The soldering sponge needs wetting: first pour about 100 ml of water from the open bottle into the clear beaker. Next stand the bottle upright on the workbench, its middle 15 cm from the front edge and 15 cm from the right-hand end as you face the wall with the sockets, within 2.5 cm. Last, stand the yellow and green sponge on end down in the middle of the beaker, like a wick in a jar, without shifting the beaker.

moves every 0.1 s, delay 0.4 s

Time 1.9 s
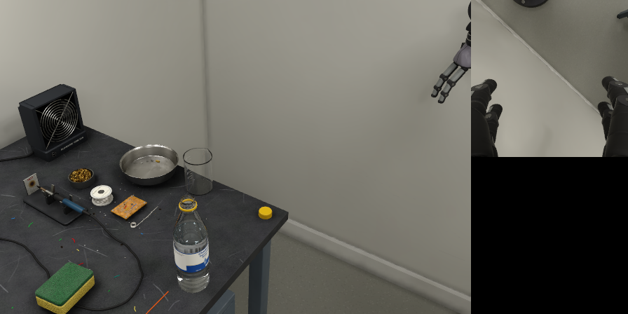C534 R665657559500600500402500481126t518426647i518574647m482574647r482426647e676595536

hold
R492500500501498501500t500506500i500494500m500494500r500506500
R480500499502496501500t500511500i500489500m500489500r500511500
R467500497504493502500t500509503i500486504m500486504r500514504
R456500495505490503500t500499499i500501499m500501499r500499499
R447499492506488504500t500499499i500499499m500499499r500501499
R440499489506487504500i500501498m500501498r500499498
R437498485506486505500t500504500
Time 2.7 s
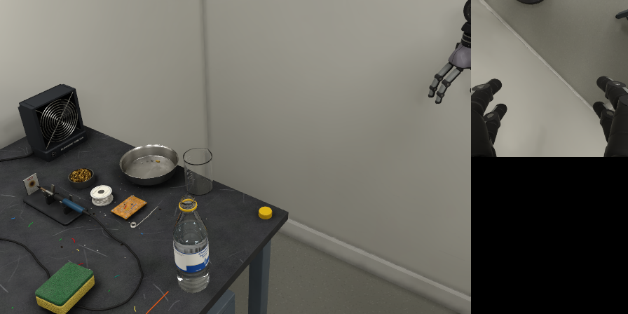C534 R660657559499600502403500477114t518435647i518565647m482565647r482435647e673595536

R436498482506486505500t500516502i500479502m500479502r500521502
R439497479506487505500t500502500i500499500m500499500r500501500
R437497476506486506500t500508501i500487501m500487501r500513501
R439496473506486506500t500493498i500510498m500510498r500490498
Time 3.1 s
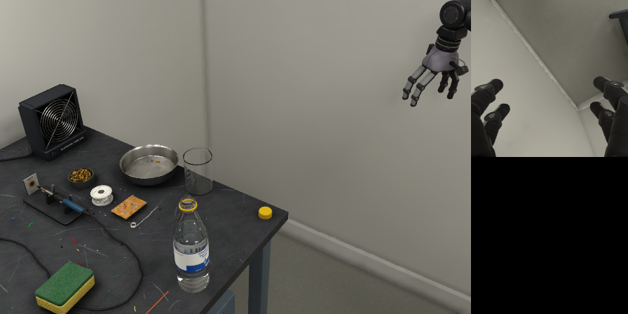C534 R633656554492599511409497458112t518435647i518563647m482563647r482437647e653595528

R442496471505487506500
R442495467505487506500
R444495466505488506500t500498500
R445495462504487506500
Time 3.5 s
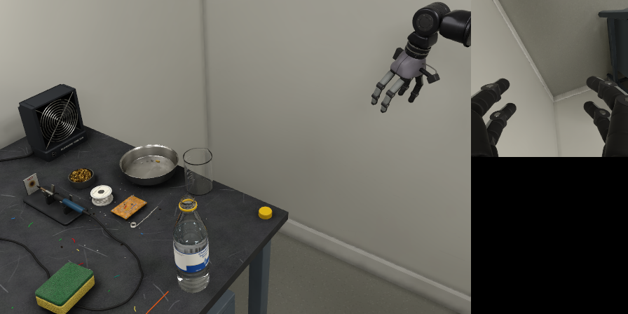C534 R609655547484597517418496442093t518444648i518553648m482553648r482447648e640595520

R448495461504487506500
R449494458504487507500
R451494456504488507500
R453494454503488506500
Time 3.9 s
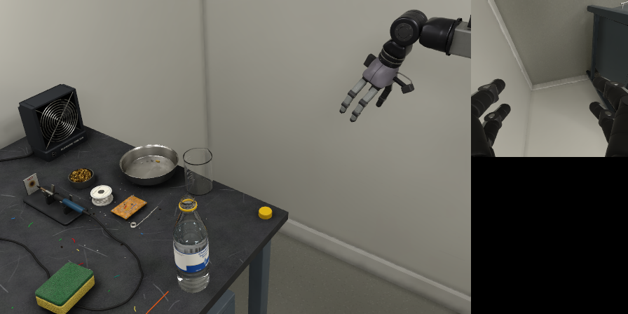C534 R585653533473594520431496428109t518437646i518562647m482562647r482438647e624595508

R454493452503488506500
R457493450503489507500
R459493448503489507500
R462493446503488506500
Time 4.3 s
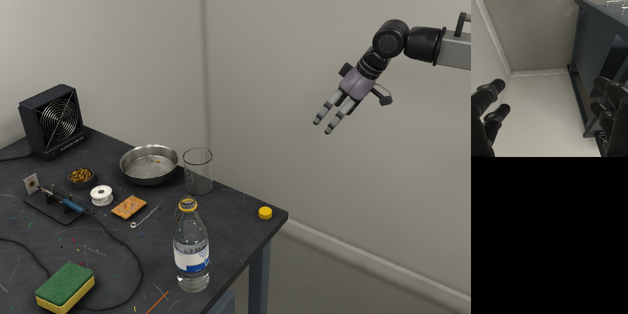C534 R563651515461590520445495416109t518437647i518562647m482562647r482438647e611595494

R464492446503488506500
R466492444502489506500
R467492441502489507500
R470492442502489506500
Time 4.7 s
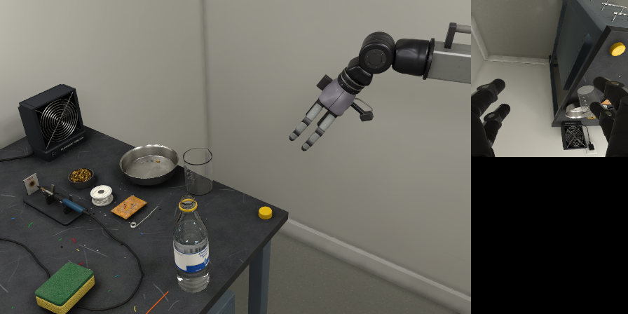C534 R542647491449585517463496407109t518437647i518562647m482562647r482438647e597595473

R472491440502489507500
R475491440501489507500
R477491438501489506500
R479491437501489506500
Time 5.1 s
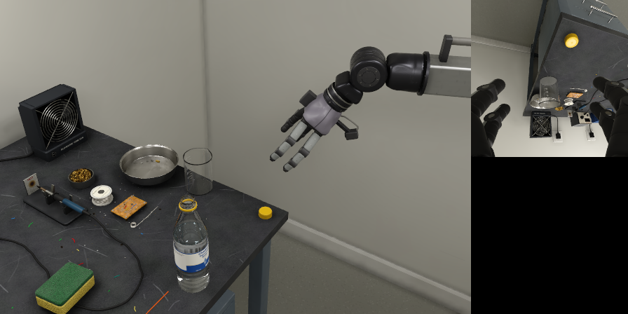C534 R529644469441580512476497403109t518437647i518562647m482562647r482438647e591595460

R482491436501489506500
R486492443501490506500
R489493451501492505500
R492494462500494504500
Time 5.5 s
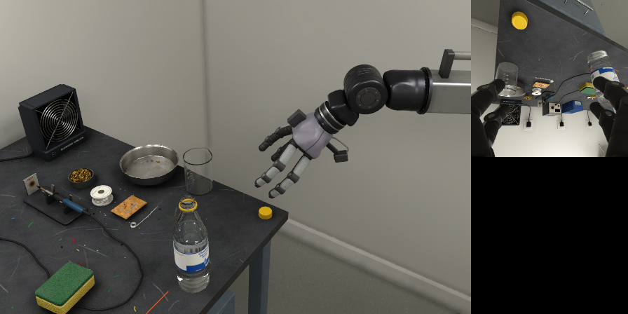C534 R517640440432573503494498400109t518437647i518562647m482562647r482438647e584595437

R495496473500496503500
R498497485500497502500
R499499494
hold
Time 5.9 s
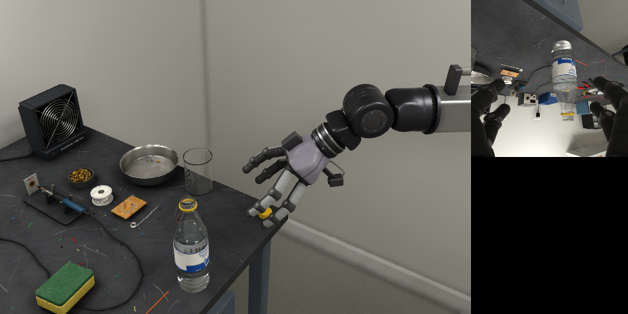C534 R511637418427568496506500400109t518437647i518562647m482562647r482438647e581595423

R500500500
hold
R500502500
R500508500e500508500
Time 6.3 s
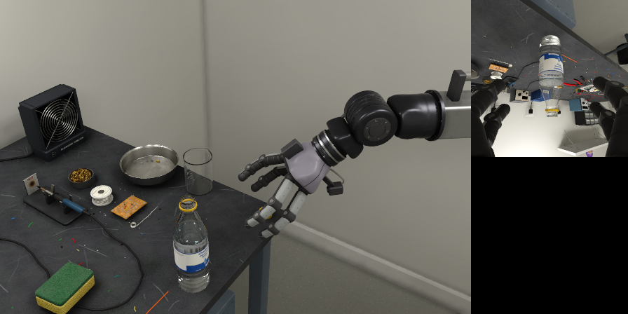C534 R511637414426567494508500400109t518437647i518562647m482562647r482438647e581595420

R500516500e500516500
R500524500e499521500
R500529500e497523500
R500529500e497523500
R500527500e498522500
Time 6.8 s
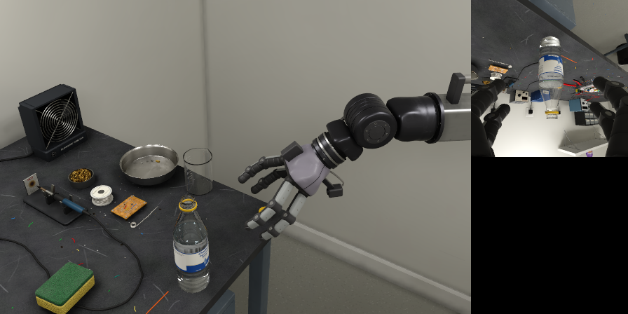C534 R511639414426567494508500400109t518437647i518562647m482562647r482438647e581597420

R500527500e499523500
R500527500e499523500
R500526500e499522500
R500523500e501522500
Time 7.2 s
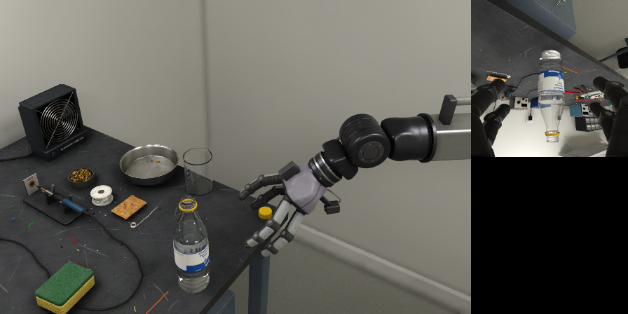C534 R511649414427568494508500400109t518437647i518562647m482562647r482438647e581606420

R500517500e503520500
hold
R500502500
hold
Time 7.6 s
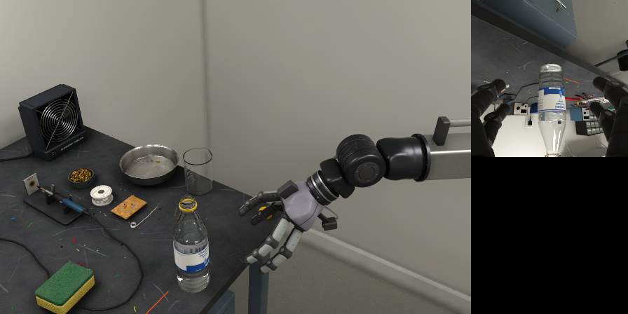C534 R511659414427568494508500400109t518437647i518562647m482562647r482438647e581616420

R500500500
hold
R499500500t500504500i500497500m500497500r500503500
R490500499t500506500i500495500m500495500r500505500
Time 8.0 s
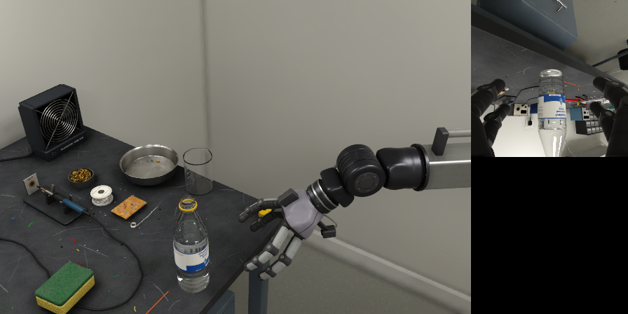C534 R511663414426567494508500400109t518437647i518562647m482562647r482438647e581621420

R478501497i500495500m500495500r500505500
R467501495i500495500m500495500r500505500
R460500494i500495500m500495500r500505500
R459499495t500502500i500495500m500495500r500505500
R461500496t500503500i500495500m500495500r500505500
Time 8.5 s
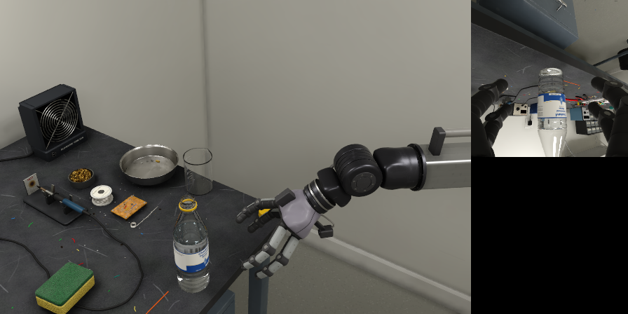C534 R508662414426567494508500400101t518442647i518559647m482559647r482441647e580621420

R467500497t500503500i500495500m500495500r500505500
R475499498t500503500i500495500m500495500r500505500
R483499498t500504500i500495500m500495500r500505500
R489499499t500504500i500495500m500495500r500505500
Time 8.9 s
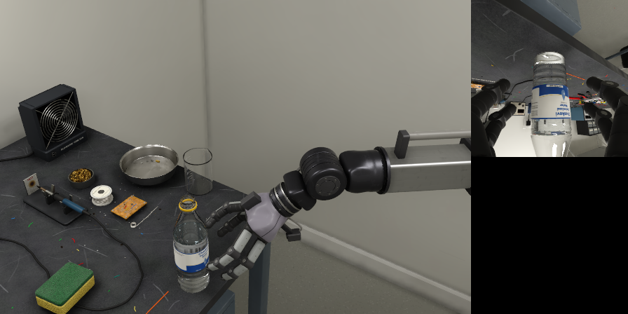C534 R492663412426567494508500400093t518444647i518553646m482553646r482447646e565622418

R494500499t500504500i500495500m500495500r500505500
Rt500504500i500495500m500495500r500505500
Rt500504500i500495500m500495500r500505500
Rt500504500i500495500m500495500r500505500
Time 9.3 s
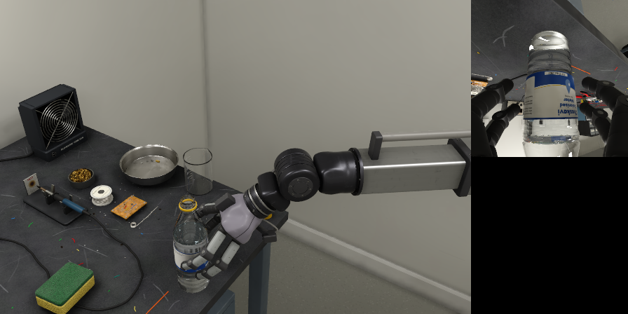C534 R482663411426567494508500400083t518448647i518548646m482548646r482452646e553622417

Rt500504500i500495500m500495500r500505500
Rt500504500i500495500m500495500r500505500
Rt500505500i500495500m500495500r500505500
Rt500505500i500495500m500495500r500505500
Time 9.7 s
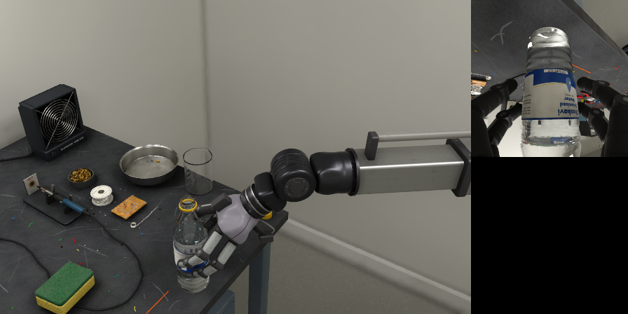C534 R481663411426567494508500400071t518454647i518541646m482541646r482459646e552622417

Rt500505500i500501500m500495500r500505500
Rt500505500i500501500m500495500r500505500
Rt500505500m500495500r500499500
Rt500503499i500494499m500495499r500505499
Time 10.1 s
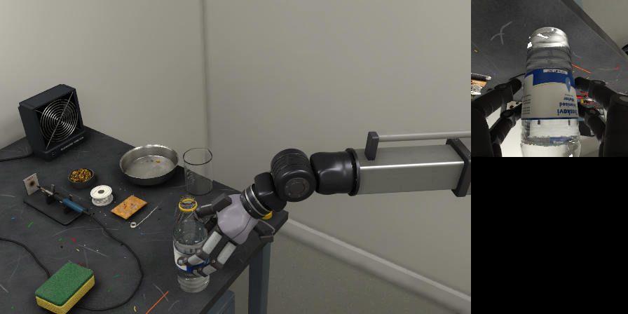C534 R481663411426567494508500400061t518460647i518537647m482535646r482464646e552622417

Rt500509498i500484498m500485497r500514497
Rt500515497i500476495m500476494r500523495
R501499500t500516497i500476494m500476493r500523494
R501494500e500494500
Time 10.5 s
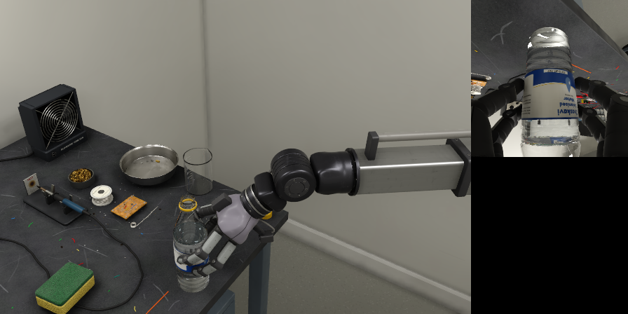C534 R481663411426567494508500400058t518463647i518537646m482533647r482466646e552622417

R500487500t500516497i500478495e500486500
R500480500i500479495m500480494e499480500
R501480500m500481495e500481500
R501487500e500487500
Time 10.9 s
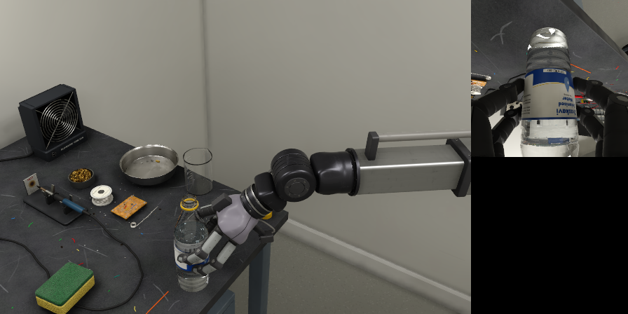C534 R481663411426567494508500400053t519465646i518533646m482529646r482469646e552622417

hold
hold
R500500500
hold
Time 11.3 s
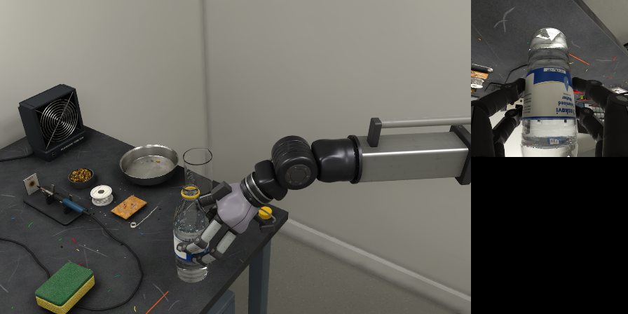C534 R481655411426567494508500400051t519466646i518533646m482528645r482470646e552615417

hold
R500499506497501499500
R500499512493501499500
R500499517490501499500
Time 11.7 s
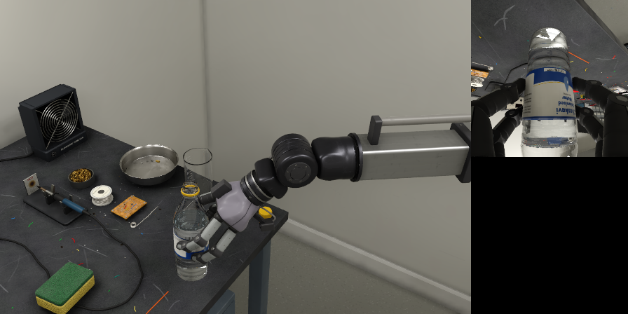C534 R481655411426567494508500400051t519466646i518533646m482528645r482470646e552614417

R500500520489501498500
R500500523487502498500
R500498527484503498500
R500498528483505497500
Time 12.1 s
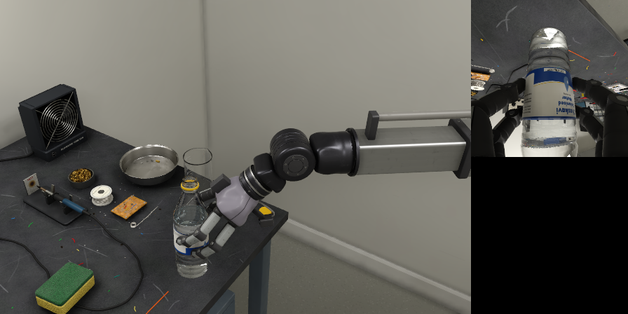C534 R481655415427567489507491401051t519466646i518533646m482528645r482470646e551613423

R499497528483506496500
R499498528483507495500
R499499526483508494500
R500500523484509493500
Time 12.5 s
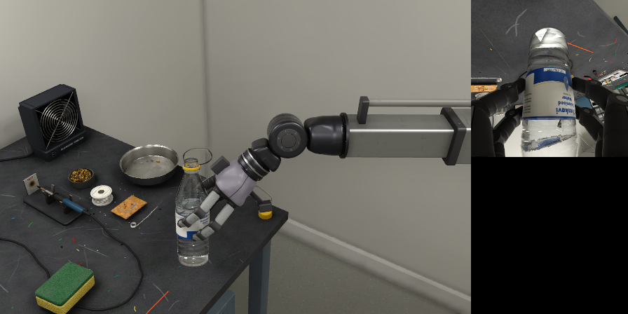C534 R481654425428566478502470405051t519466646i518532646m482528645r482470646e550614438

R500501522485509492500
R500502521486510491500
R499503520487510491500
R499504518487510490500
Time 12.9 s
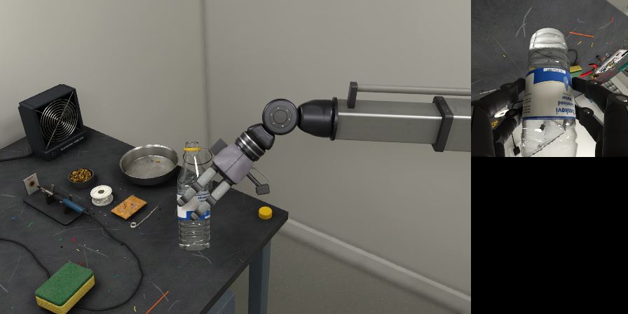C534 R480654435430565471490450414051t519466646i518532646m482528645r482470646e549614449

R500504517487510489500
R500505516488510488500
R499506515488509487500
R499507514488509487500
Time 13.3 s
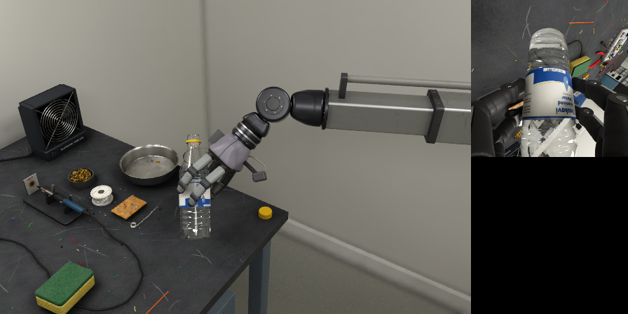C534 R480655443434567467472436428051t519466646i518532646m482528645r482470646e546614459

R499508513489509487500
R500507511490508486500
R499506510490508486500
R499505510491507486500
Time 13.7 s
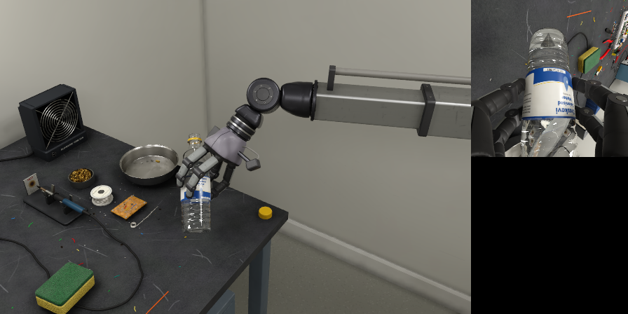C534 R480658450441572463451432446051t519466646i518532646m482528645r482470646e542613467

R499504507492505488500
R500503505493504490500t500518496i500475493m500477493r500524493
R500503503495504491500
R500502502496503493500
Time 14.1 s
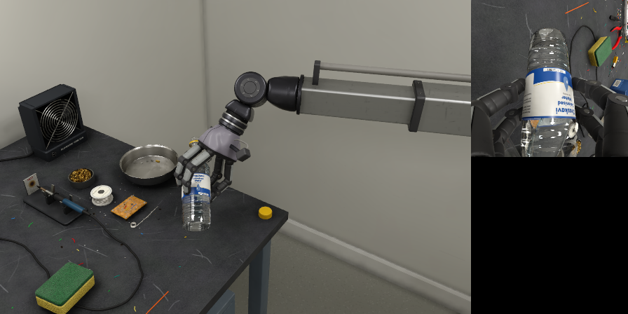C534 R480661455452577457430437465050t519466646i518532646m482528645r482470646e534614475

R500500501497502496500
hold
hold
hold
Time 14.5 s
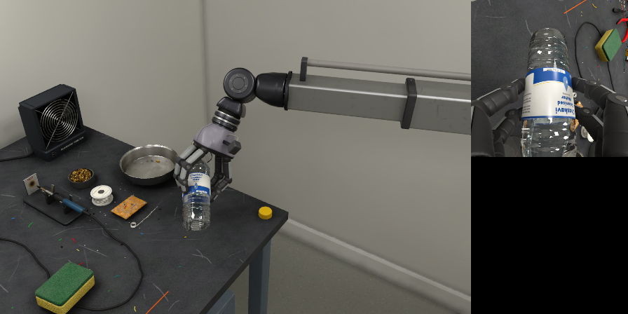C534 R480662456460579454421444473050t519466646i518532646m482527645r482470646e530614479

hold
hold
R500497499494501497500
R500493498488502494500
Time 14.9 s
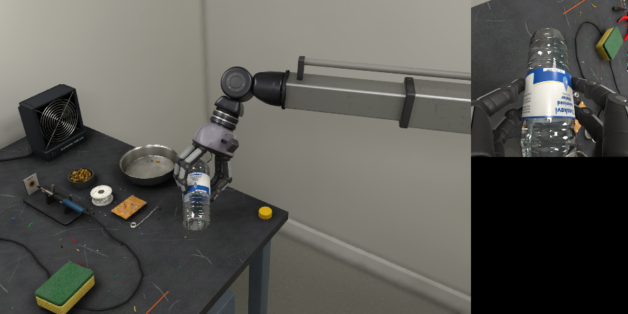C534 R480662456461579453420446475050t519466646i518531646m482527645r482470646e529614479

R499490499486502492500
R500490500488501493500
R500492500491500494500
R500494500494500496500
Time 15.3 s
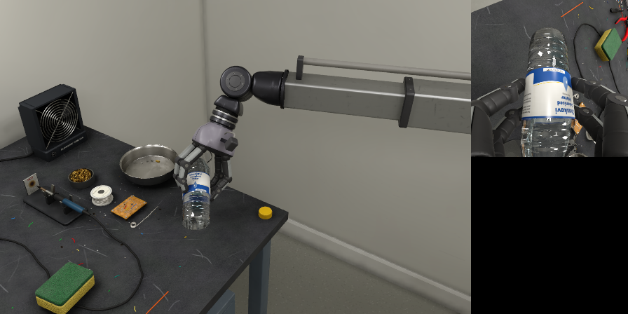C534 R480662456463578449418447479049t519466646i518531646m482527645r482470646e528614480

R500497500497500498500
R501498500498500499500
R501498500499501499500
R500499501499501499500
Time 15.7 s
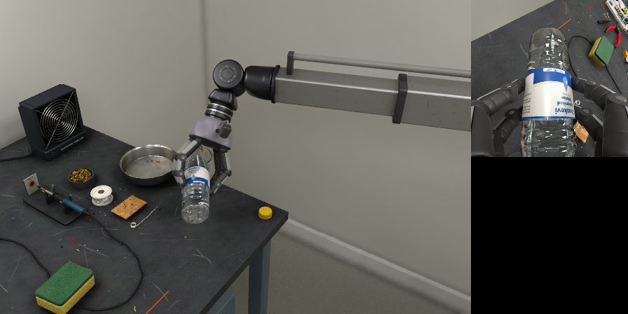C534 R480658455469572438413452488049t519466646i518531646m482527645r482470646e524614487

R500499500499500499500
R500498500499500499500
R500498500499500499500
R501498501499500499500
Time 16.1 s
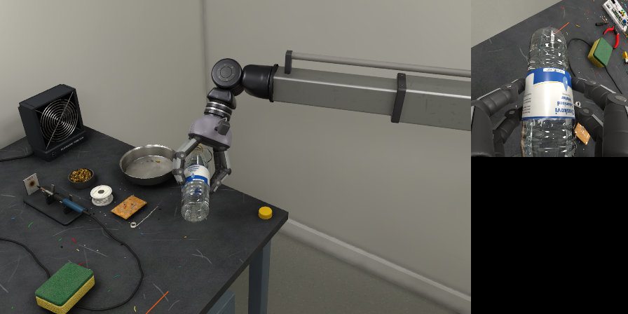C534 R480657455470571436412453490049t519466646i518531646m482527645r482470646e523614488

R500498501499500499500
R500498500499500499500
R500498500499500498500
R501499501499500498500
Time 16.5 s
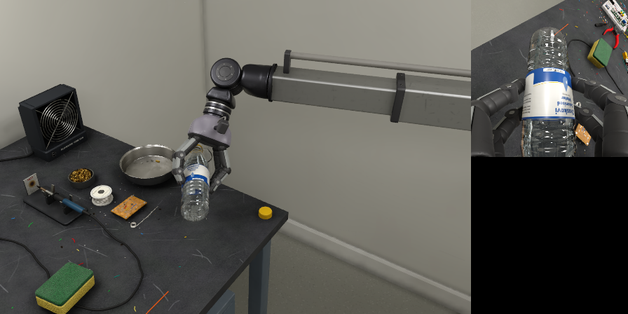C534 R480657455471570435411454491049t519466646i518531646m482527645r482470646e522614489

R501499501499500499500
R500499500498500499500
R500499500
R500499501499500499500
